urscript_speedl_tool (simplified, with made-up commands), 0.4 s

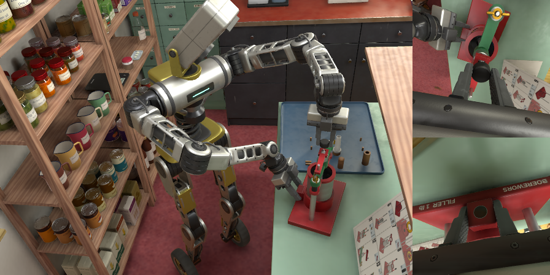R 210 1113 940, 52 82 -25, 44 0 90, 39. L 272 847 910, 0 100 -1, 94 0 -34, 28. Base. Camera 2031, -7 65 75, 99 11 0

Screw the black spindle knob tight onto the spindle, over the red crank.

right: speedl(in_tool([0.000, 0.000, 0.000, 0.00, 0.00, 0.00]), a=5)
right: rq_move(192)
left: speedl(in_tool([0.000, 0.000, 0.051, 0.00, 0.00, 0.00]), a=5)
left: rq_move(213)
set_base([0.000, 0.000, 0.000])
